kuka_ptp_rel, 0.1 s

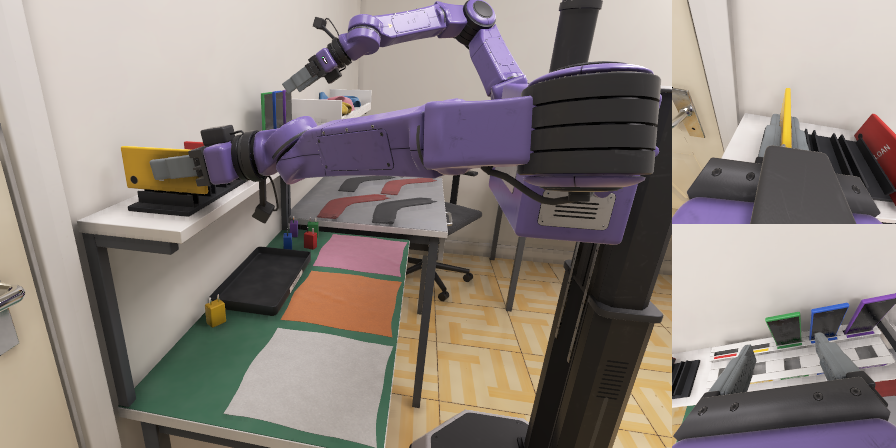R joints 157 34 38 106 73 51 56, 625 -190 1211, 83 -1 -56, -1 -100 0, 83. L joints 128 69 47 111 -159 -40 106, 669 336 1113, 99 -1 -17, -2 -100 0, 13. Torso joints 736. Base. Camera 310 873 1254, 18 -92 -35, -98 -19 2

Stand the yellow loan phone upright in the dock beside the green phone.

R: PTP_REL {A1 0.34, A2 0.16, A3 -0.03, A4 0.40, A5 -0.02, A6 0.19, A7 0.03}
L: PTP_REL {A1 0.20, A2 -0.03, A3 -0.04, A4 -0.10, A5 0.31, A6 0.13, A7 -0.29}
L: GRIP(0.1)
